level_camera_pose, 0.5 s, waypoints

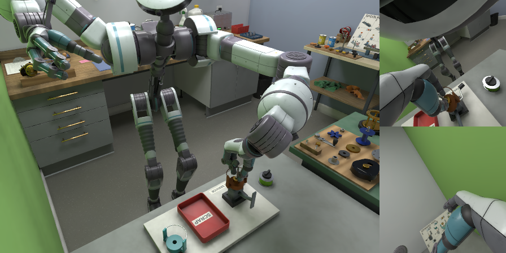R -263 218 622, 89 38 -26, -20 -19 -96, 119, tips 21 -14 152, 30 130 154, 6 130 155. L 150 600 648, -1 100 -1, 51 0 -86, 3, tips 21 -41 153, 24 -75 155, 9 -55 93. Base. Camera 735, 0 54 84, 100 0 0
R434554406589538474480481404119t500500500i500500500m500500500 L538650412499600499551500414003t500500500i500500500m500500500 B500500500

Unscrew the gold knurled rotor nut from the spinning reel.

L538655412501600500541500409000t500499500i501508500m500501499
